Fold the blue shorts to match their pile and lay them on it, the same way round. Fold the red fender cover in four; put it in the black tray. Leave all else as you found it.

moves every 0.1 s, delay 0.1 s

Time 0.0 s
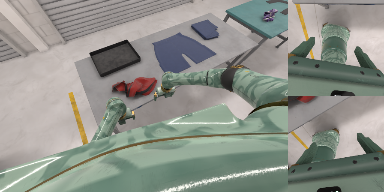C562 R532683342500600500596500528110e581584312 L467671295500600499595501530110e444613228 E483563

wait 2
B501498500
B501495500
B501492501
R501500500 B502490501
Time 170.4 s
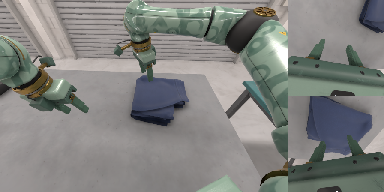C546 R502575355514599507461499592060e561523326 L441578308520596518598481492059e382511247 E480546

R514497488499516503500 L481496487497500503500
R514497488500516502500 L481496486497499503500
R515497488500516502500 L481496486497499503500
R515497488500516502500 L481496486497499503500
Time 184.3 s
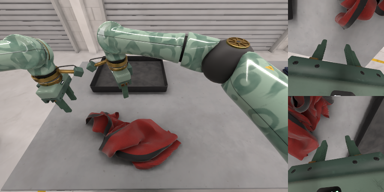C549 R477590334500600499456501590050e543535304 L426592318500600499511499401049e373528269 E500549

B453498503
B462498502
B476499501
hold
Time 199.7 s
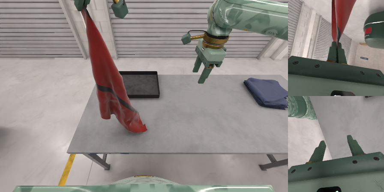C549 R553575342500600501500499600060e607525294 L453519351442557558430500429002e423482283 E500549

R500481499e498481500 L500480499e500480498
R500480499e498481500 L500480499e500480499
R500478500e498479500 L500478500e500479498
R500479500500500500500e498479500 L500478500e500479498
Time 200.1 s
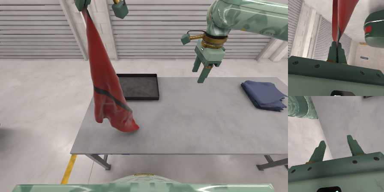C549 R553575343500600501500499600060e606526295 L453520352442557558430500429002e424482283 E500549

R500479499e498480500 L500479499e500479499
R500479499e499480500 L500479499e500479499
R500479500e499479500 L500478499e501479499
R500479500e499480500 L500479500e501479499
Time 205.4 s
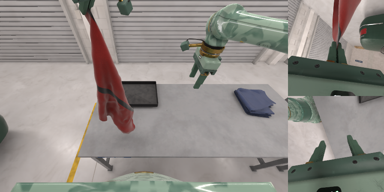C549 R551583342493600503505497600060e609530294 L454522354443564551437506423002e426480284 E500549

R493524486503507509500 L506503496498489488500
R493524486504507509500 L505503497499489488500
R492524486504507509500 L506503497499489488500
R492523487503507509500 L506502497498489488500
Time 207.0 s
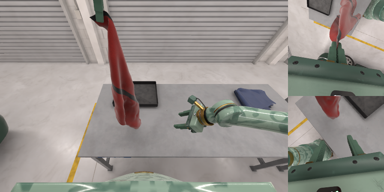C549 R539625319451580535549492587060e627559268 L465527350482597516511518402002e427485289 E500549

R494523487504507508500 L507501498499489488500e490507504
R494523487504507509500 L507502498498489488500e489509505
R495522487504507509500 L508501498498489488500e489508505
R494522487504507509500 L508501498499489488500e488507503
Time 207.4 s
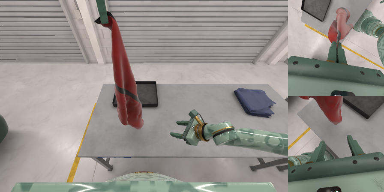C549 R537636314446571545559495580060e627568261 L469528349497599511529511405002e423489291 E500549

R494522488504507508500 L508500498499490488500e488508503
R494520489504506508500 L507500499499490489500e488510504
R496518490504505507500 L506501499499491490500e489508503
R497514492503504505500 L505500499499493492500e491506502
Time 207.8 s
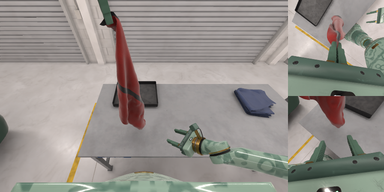C549 R534645309442562553567499574060e625579252 L472529349512599510545504411002e418492293 E500549

R498510494502503504500 L504499499499495494500e493505502
R499505496501502502500 Le496503501
hold
hold
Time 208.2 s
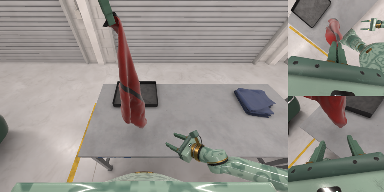C549 R534649306441558557570500572060e622585244 L473529349518598510551499414002e415494294 E500549

hold
hold
hold
hold
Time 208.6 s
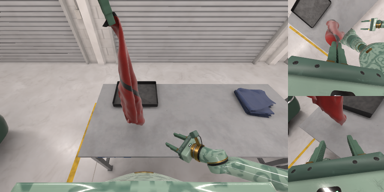C549 R534649307441558557570500572060e622585244 L473529349518598510550499414002e415495294 E500549

hold
hold
hold
hold
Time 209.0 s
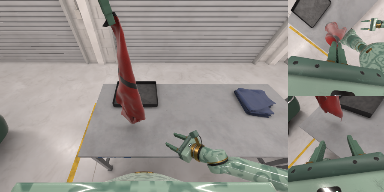C549 R534649307441558557570500572060e622585244 L473529349518598510550499414002e415495293 E500549

hold
hold
hold
hold
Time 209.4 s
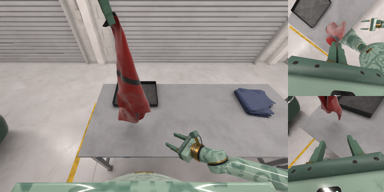C549 R534649307441558557570500572060e622585244 L473529349518598510550499414002e415495294 E500549

hold
hold
hold
hold
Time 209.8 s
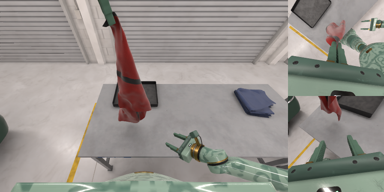C549 R534649307441558557570500572060e622585244 L473529349518598510550499414002e415495294 E500549

hold
hold
hold
hold
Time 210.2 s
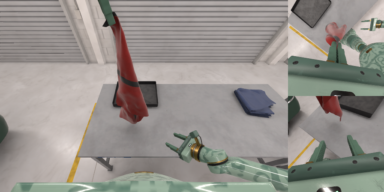C549 R534649307441558557570500572060e622585244 L473529349518598510550499414002e415495294 E500549

hold
hold
hold
hold
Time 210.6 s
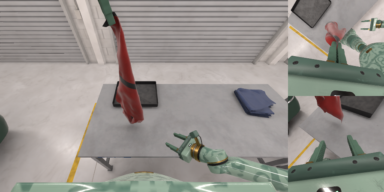C549 R534649307441558557570500572060e622585244 L473529349518598510550499414002e415495294 E500549

hold
hold
hold
hold
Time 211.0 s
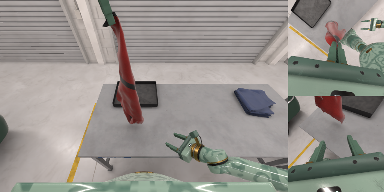C549 R534649307441558557570500572060e622585244 L473529349518598510550499414002e415495294 E500549

hold
hold
hold
hold
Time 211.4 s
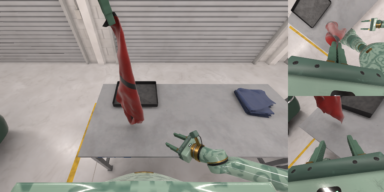C549 R534649307441558557570500572060e622585244 L473529349518598510550499414002e415495294 E500549

hold
hold
hold
hold
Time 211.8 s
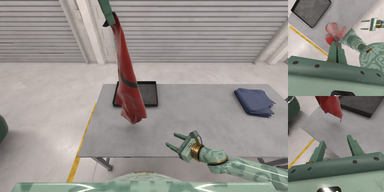C549 R534649307441558557570500572060e622585244 L473529349518598510550499414002e415495294 E500549

hold
hold
hold
hold
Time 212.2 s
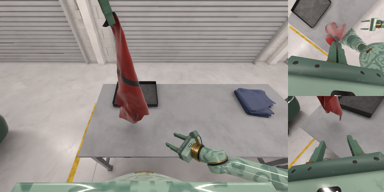C549 R534649307441558557570500572060e622585244 L473529349518598510550499414002e415495294 E500549

hold
hold
hold
hold
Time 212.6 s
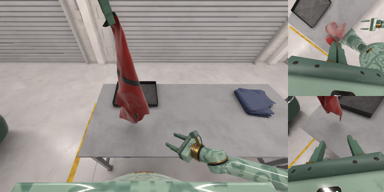C549 R534649307441558557570500572060e622585244 L473529349518598510550499414002e415495294 E500549

hold
hold
hold
hold
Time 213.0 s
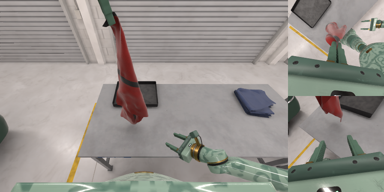C549 R534649307441558557570500572060e622585244 L473529349518598510550499414002e415495294 E500549

hold
hold
hold
hold
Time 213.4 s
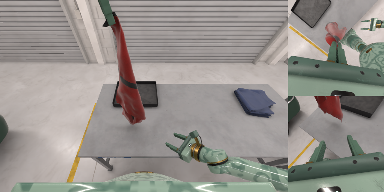C549 R534649307441558557570500572060e622585244 L473529349518598510550499414002e415495294 E500549

hold
hold
hold
hold
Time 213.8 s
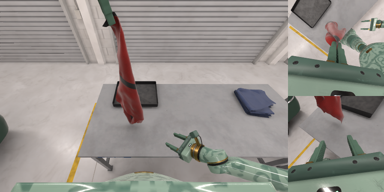C549 R534649307441558557570500572060e622585244 L473529349518598510550499414002e415495294 E500549

hold
hold
hold
hold
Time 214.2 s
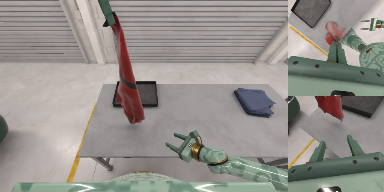C549 R534649307441558557570500572060e622585244 L473529349518598510550499414002e415495294 E500549

hold
hold
hold
hold
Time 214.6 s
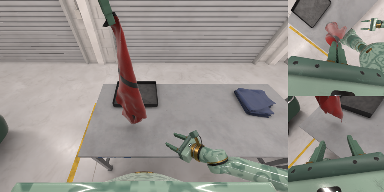C549 R534649307441558557570500572060e622585244 L473529349518598510550499414002e415495294 E500549

hold
hold
hold
hold
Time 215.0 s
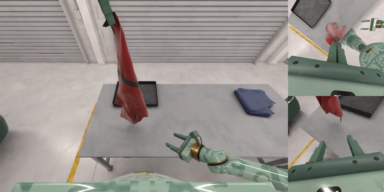C549 R534649307441558557570500572060e622585244 L473529349518598510550499414002e415495294 E500549

hold
hold
hold
hold
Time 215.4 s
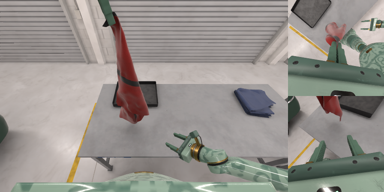C549 R534649307441558557570500572060e622585244 L473529349518598510550499414002e415495294 E500549

hold
hold
hold
hold
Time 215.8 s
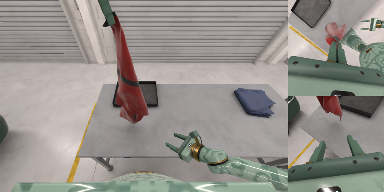C549 R534649307441558557570500572060e622585244 L473529349518598510550499414002e415495294 E500549

hold
hold
hold
hold
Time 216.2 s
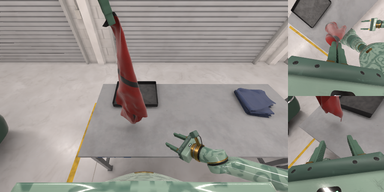C549 R534649307441558557570500572060e622585244 L473529349518598510550499414002e415495294 E500549

hold
hold
hold
hold
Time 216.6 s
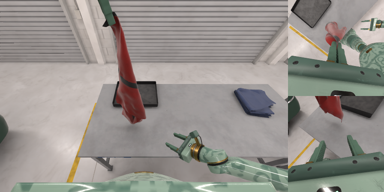C549 R534649307441558557570500572060e622585244 L473529349518598510550499414002e415495294 E500549

hold
hold
hold
hold
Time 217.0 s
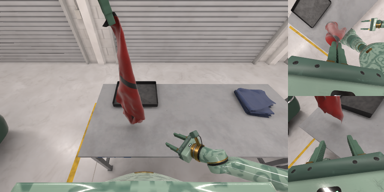C549 R534649307441558557570500572060e622585244 L473529349518598510550499414002e415495294 E500549

hold
hold
hold
hold
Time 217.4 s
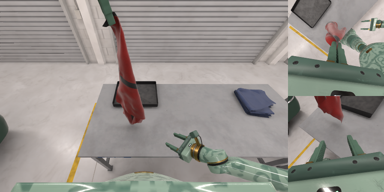C549 R534649307441558557570500572060e622585244 L473529349518598510550499414002e415495294 E500549

hold
hold
hold
hold
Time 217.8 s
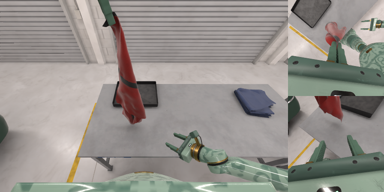C549 R534649307441558557570500572060e622585244 L473529349518598510550499414002e415495294 E500549

hold
hold
hold
hold
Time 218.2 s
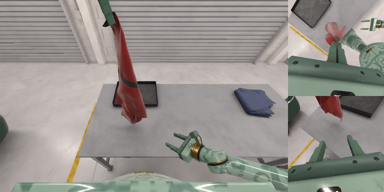C549 R534649307441558557570500572060e622585244 L473529349518598510550499414002e415495294 E500549

hold
hold
hold
hold
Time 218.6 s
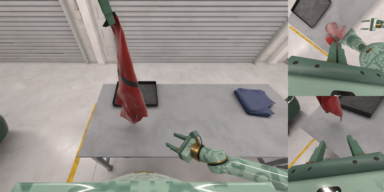C549 R534649307441558557570500572060e622585244 L473529349518598510550499414002e415495294 E500549

hold
hold
hold
hold
hold
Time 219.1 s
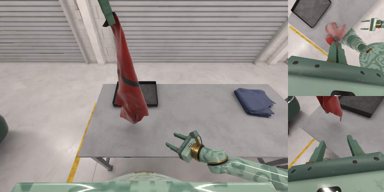C549 R534649307441558557570500572060e622585244 L473529349518598510550499414002e415495294 E500549

hold
hold
hold
hold
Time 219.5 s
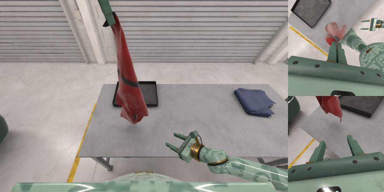C549 R534649307441558557570500572060e622585244 L473529349518598510550499414002e415495294 E500549

hold
hold
hold
hold
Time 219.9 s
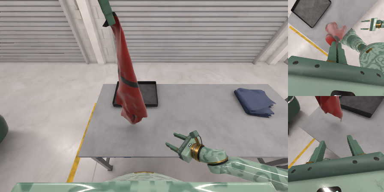C549 R534649307441558557570500572060e622585244 L473529349518598510550499414002e415495294 E500549

hold
hold
hold
hold
